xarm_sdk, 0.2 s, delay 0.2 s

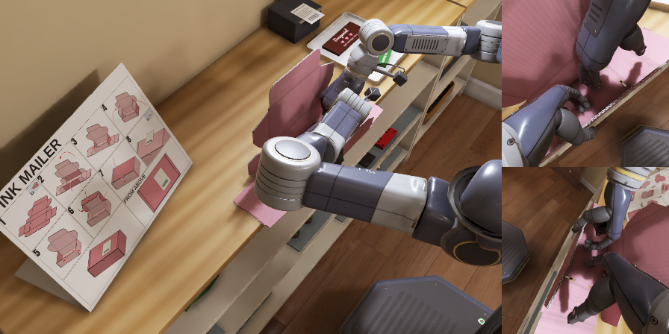R 478 -98 826, -1 -15 -99, 16 98 -15, 96, tips 15 -12 123, 23 104 125, 7 107 125, -10 40 67, -22 39 60. L 439 17 823, -30 -5 -95, -95 15 29, 36, tips 15 -20 124, 23 -72 124, 6 -70 124, -10 -41 60, -21 -41 54. Base. Camera 82 767 1816, 38 -48 -79, -77 -63 1
right.set_servo_cartesian([478.1, -98.1, 825.7, -171.4, 1.1, 170.9])
right.set_gripper_position(850)
right.move_thumb(14.7, -12.2, 122.8)
right.move_index(23.4, 104.0, 124.9)
right.move_middle(6.7, 106.9, 125.0)
right.move_ring(-9.7, 39.9, 66.5)
right.move_little(-21.7, 38.9, 59.9)
left.set_servo_cartesian([439.1, 16.6, 822.8, 163.1, -5.1, -97.4])
left.set_gripper_position(320)
left.move_thumb(15.4, -20.0, 124.1)
left.move_index(23.4, -71.9, 124.5)
left.move_middle(6.2, -70.4, 124.2)
left.move_ring(-9.6, -41.0, 59.5)
left.move_little(-21.4, -40.9, 53.7)
base.move(0.0, 0.0, 0.0)

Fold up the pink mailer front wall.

right.set_servo_cartesian([475.7, -105.4, 814.0, -167.8, 0.0, 171.2])
right.set_gripper_position(779)
right.move_thumb(14.7, -12.1, 123.4)
right.move_index(23.8, 106.2, 123.7)
right.move_middle(7.2, 89.4, 128.0)
right.move_ring(-9.9, 40.3, 65.8)
right.move_little(-21.5, 38.9, 59.8)
left.set_servo_cartesian([432.8, 18.9, 812.4, 161.1, -4.6, -97.4])
left.set_gripper_position(345)
left.move_thumb(14.4, -18.6, 124.2)
left.move_index(23.4, -73.0, 125.5)
left.move_middle(6.2, -72.5, 125.2)
left.move_ring(-9.6, -40.8, 64.4)
left.move_little(-20.6, -38.9, 57.6)
base.move(0.1, 0.0, 0.0)
